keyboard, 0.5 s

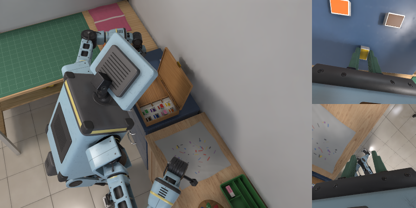R 105 1267 401, 1 100 1, -26 1 -96, 40. L -111 1425 1340, 0 100 0, -94 0 -33, 21. Base. Camera 1445, 1 83 56, 100 -1 0

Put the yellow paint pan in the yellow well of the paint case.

L> d4 r46 s7 x21
